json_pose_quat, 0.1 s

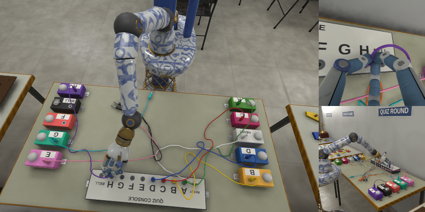R 768 -160 95, 69 -32 -65, -42 -91 -1, 2, tips 0 -8 147, 9 4 147, -2 9 144. Base. Camera 857 23 844, -49 -1 -87, -7 100 3
{"arm": {"position": [0.768, -0.160, 0.095], "rotation": [0.087, 0.886, -0.198, 0.410], "gripper": 0.002, "thumb": [0.000, -0.008, 0.147], "index": [0.009, 0.004, 0.147], "middle": [-0.002, 0.009, 0.144]}, "base": [0.000, 0.000, 0.000]}

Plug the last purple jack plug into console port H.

{"arm": {"position": [0.769, -0.163, 0.081], "rotation": [0.087, 0.890, -0.199, 0.401], "gripper": 0.000, "thumb": [0.000, 0.001, 0.142], "index": [-0.004, -0.002, 0.139], "middle": [0.002, 0.002, 0.140]}}
